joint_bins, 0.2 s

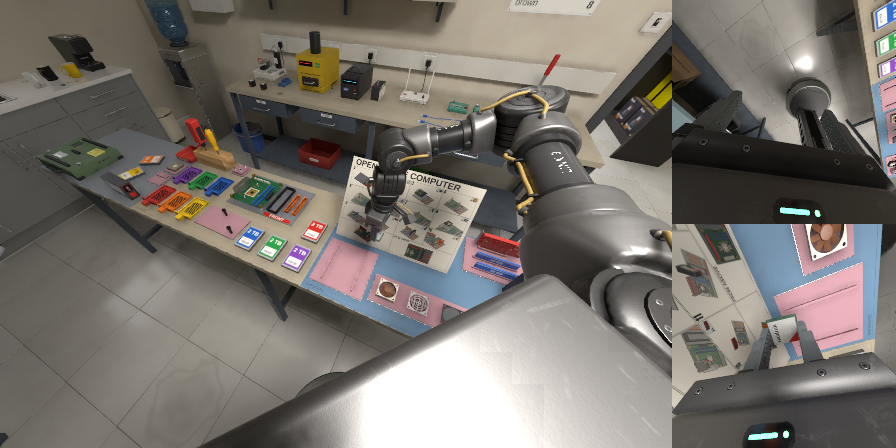R joints 94 44 -113 110 -70 -4 119, 474 -319 143, 0 0 -100, -58 82 0, 35. L joints -30 138 34 103 -73 38 136, 476 416 438, 0 0 -100, 0 -100 0, 110. Torso joints 875. Base. Camera 122 -31 706, 59 -25 -77, -39 -92 0

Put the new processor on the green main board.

128 129 128 129 128 128 129 72 129 127 128 129 128 128 129 255 128 176 131 152
